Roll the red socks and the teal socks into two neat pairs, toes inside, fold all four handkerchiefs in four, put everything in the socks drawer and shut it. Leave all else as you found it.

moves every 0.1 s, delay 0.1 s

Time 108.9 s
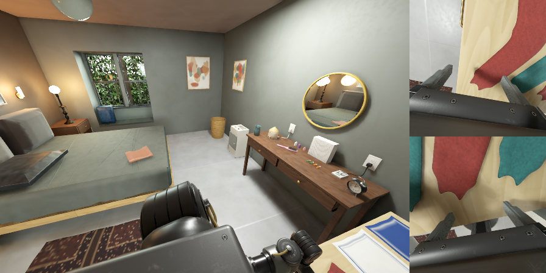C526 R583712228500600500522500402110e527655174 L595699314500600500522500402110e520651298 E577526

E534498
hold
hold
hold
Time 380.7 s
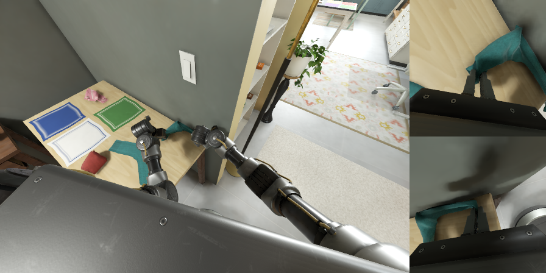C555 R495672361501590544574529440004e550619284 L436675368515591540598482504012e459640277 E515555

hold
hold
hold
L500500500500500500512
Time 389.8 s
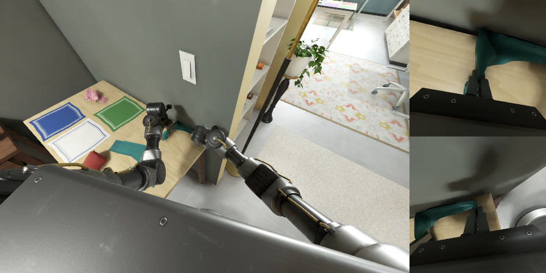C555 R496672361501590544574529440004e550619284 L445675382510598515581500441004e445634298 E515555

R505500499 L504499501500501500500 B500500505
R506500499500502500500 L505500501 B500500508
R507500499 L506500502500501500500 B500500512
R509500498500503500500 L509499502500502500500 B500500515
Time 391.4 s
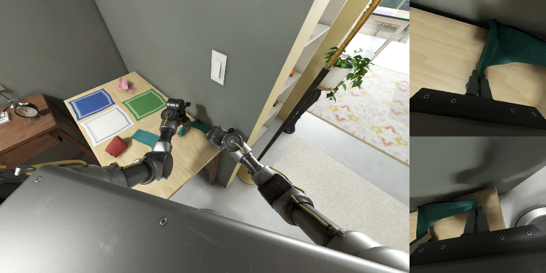C555 R518672359508590543563529428004e563625277 L471675389512598513571500429004e453628305 E515555

R512499497 L514499501 B500500504
R509500498500502500500 L511499501500502500500
R508500498500502500500 L509500500
R506500498 L507500500
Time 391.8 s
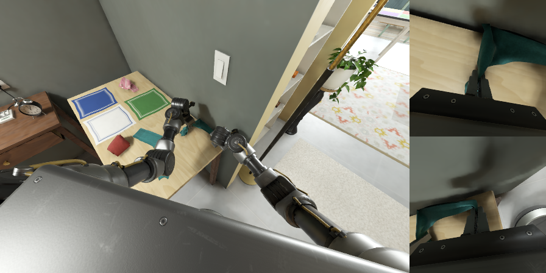C555 R522672359509590543562529427004e565626276 L475675389512598512569500427004e455627306 E515555

hold
R502500498 L502499500
hold
L501499500500501500500
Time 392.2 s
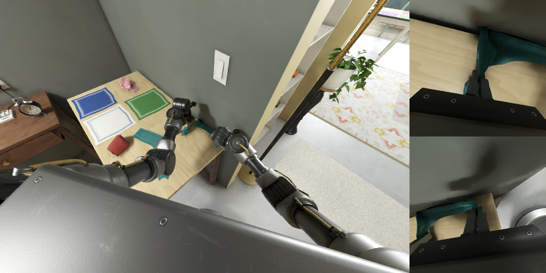C555 R523672358509590543561529427004e566627275 L477675389513598512568500427004e455627307 E515555

L500499500
hold
hold
R499500500502507502500 L504498500503506499500
R498500500504514505500 L508496500507512497500
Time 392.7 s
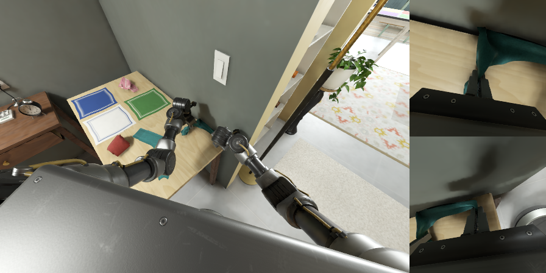C555 R523672358509590543561529426004e566627275 L477675389513598512567500426004e456627306 E515555

R498500500505518506500 L511495500508515496500
R499500500505518506500 L511496499508516497500
R499500500505518506500 L511495500508516497500
R499500500504518506500 L509496500508516497500
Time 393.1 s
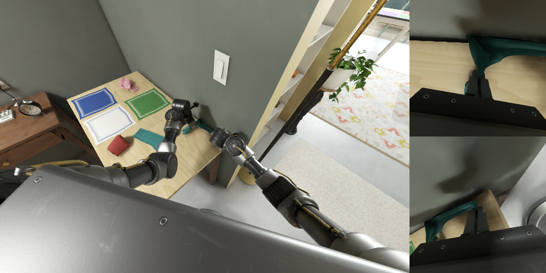C555 R522672359512587547539539417004e567626276 L481673390521596519550507413004e458629303 E515555

R498500500504516506500 L509497500508515498500
R498500500503514506500 L508499500508515499500
R499500500503513506500 L508499500508516500500
R499500500503513506500 L507499500507516501500
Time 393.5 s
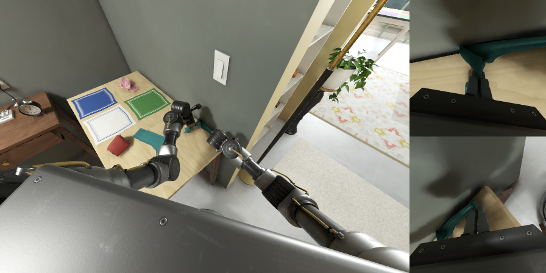C555 R521673360515586548516546413004e566626276 L485672390528593525530516406004e460629301 E515555

R499500500503512506500 L507499500507516501500
R499499501503512506500 L507499500507516501500
R498500500503513506500 L508499499508516500500
R498500500503513506500 L508499499508515500500
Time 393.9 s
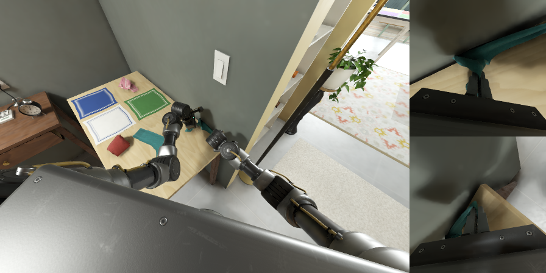C555 R520673360516585550498551414004e565626276 L488672390533590527507526404004e460629300 E515555

R498500501503512506500 L507499499508515500500
R499500501503512506500 L507499500507516501500
R499500500503513506500 L507499500507516501500
R499500500503513506500 L507499500507516501500
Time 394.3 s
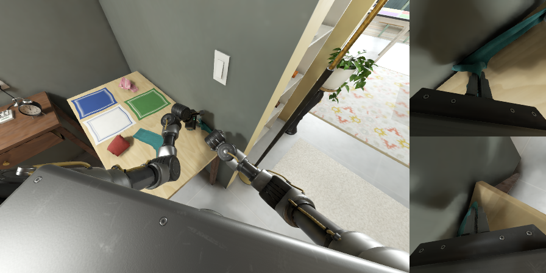C555 R520673361517585551478553418004e563626276 L491672390539588529485537408004e460629301 E515555

R498500501503512506500 L507499499508516500500
R498499501503511506500 L507499499507514500500
R499499500502508504500 L505499499504509500500
R500500499 L502499499502504500500
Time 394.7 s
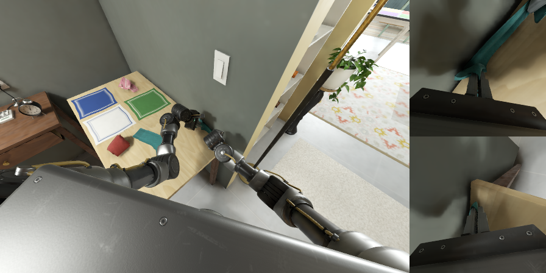C555 R519673362517584551463554425004e562626276 L493672390544585529468545416004e459629302 E515555

hold
hold
hold
L504500496
L507500493
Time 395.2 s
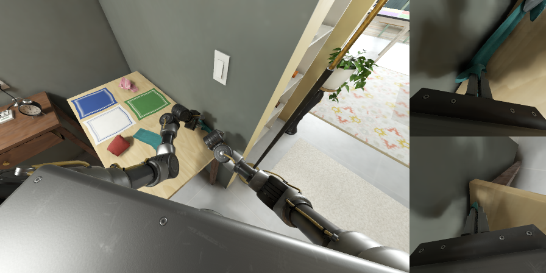C555 R519673362518584552460554426004e561626276 L494672390545585529466546418004e459629302 E515555

L506499494
hold
hold
hold
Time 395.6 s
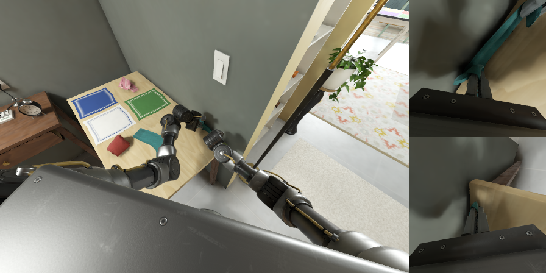C555 R519673362518584552460554426004e561626276 L495672388545585529466546418004e460629301 E515555

L504499495
L507499492
L506499493
hold
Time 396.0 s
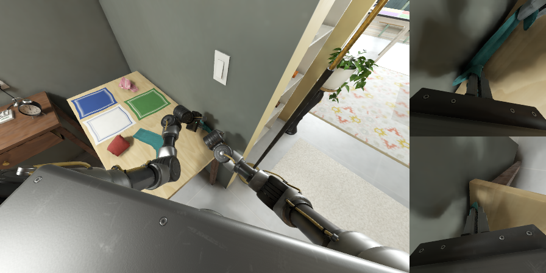C555 R519673361518584551460554426004e561626276 L497672387545585529466546418004e461630299 E515555

hold
L505500495
L508500491
L507499492
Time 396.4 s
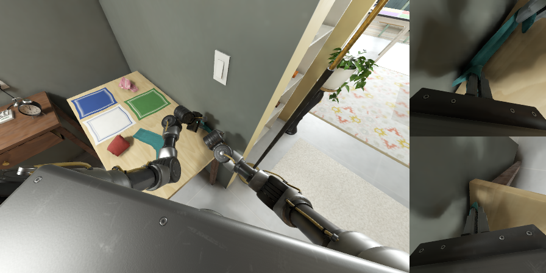C555 R519673361518584551460554426004e561626276 L498672386545585529466546418004e461631298 E515555

hold
hold
L506499493
L509499490
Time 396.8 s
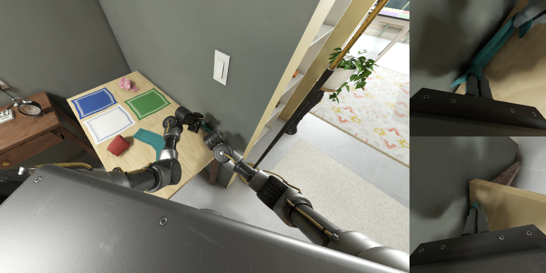C555 R519673361518584551460554426004e561626276 L498672385544585529466546418004e462631297 E515555

L508499490
hold
hold
hold
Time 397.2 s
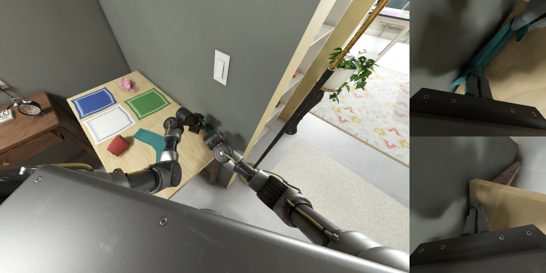C556 R519673361518584551460554426004e562626275 L499672383544585530467546418004e462632295 E515555

L509498490
L512498487
L511498487
hold
hold
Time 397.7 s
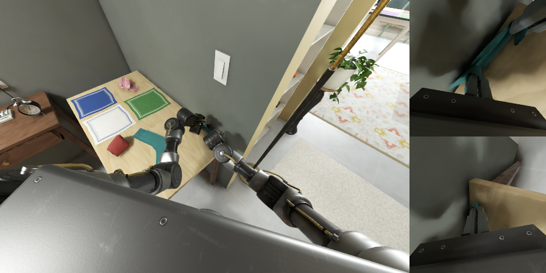C556 R519673361518584551460554426004e562626275 L501672382543585531468546417004e462632293 E515555

hold
R503497496503494499500
R504497495506488498500
R505498493507485497500
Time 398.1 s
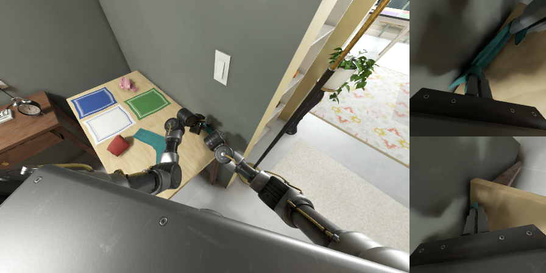C556 R520673360515582556467557425004e566627273 L501672382543585531468546417004e463632293 E515555

R505498493507484497500
R505498493507484498500
R504498493507486498500
R503499493505491498500
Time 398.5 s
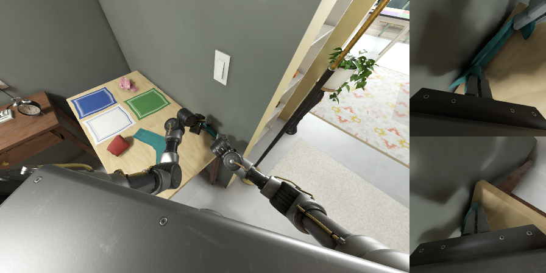C556 R521673359504576565486565426004e576629269 L501672382543585531468546417004e462632293 E515555

R502498495
hold
hold
hold
